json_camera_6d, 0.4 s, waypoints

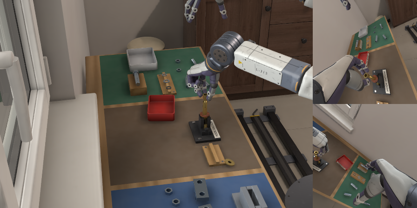R 167 -286 1524, 3 85 53, -99 10 -10, 96, tips 15 -12 123, 21 106 124, 4 106 125, -13 107 122, -28 104 102. L 149 -30 1401, 3 85 53, 54 43 -73, 16, tips 15 -31 124, 24 -63 126, 6 -62 125, -10 -40 65, -21 -39 59. Camera 867, -3 -85 -53
{"right": {"position": [0.167, -0.286, 1.524], "rotation": [0.139, 0.523, -0.841, -0.990, 0.098, -0.103], "gripper": 0.096, "thumb": [0.015, -0.012, 0.123], "index": [0.021, 0.106, 0.124], "middle": [0.004, 0.106, 0.125], "ring": [-0.013, 0.107, 0.122], "little": [-0.028, 0.104, 0.102]}, "left": {"position": [0.149, -0.030, 1.401], "rotation": [0.842, -0.307, 0.443, 0.538, 0.428, -0.726], "gripper": 0.016, "thumb": [0.015, -0.031, 0.124], "index": [0.024, -0.063, 0.126], "middle": [0.006, -0.062, 0.125], "ring": [-0.010, -0.040, 0.065], "little": [-0.021, -0.039, 0.059]}}

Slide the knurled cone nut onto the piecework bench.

{"right": {"position": [0.166, -0.285, 1.524], "rotation": [0.139, 0.523, -0.841, -0.990, 0.099, -0.103], "gripper": 0.096, "thumb": [0.015, -0.012, 0.123], "index": [0.021, 0.106, 0.124], "middle": [0.004, 0.106, 0.125], "ring": [-0.013, 0.107, 0.122], "little": [-0.028, 0.104, 0.102]}, "left": {"position": [0.149, -0.029, 1.401], "rotation": [0.999, -0.008, -0.040, -0.030, 0.534, -0.845], "gripper": 0.000, "thumb": [0.015, -0.037, 0.124], "index": [0.024, -0.056, 0.126], "middle": [0.006, -0.057, 0.125], "ring": [-0.010, -0.040, 0.066], "little": [-0.021, -0.039, 0.059]}}
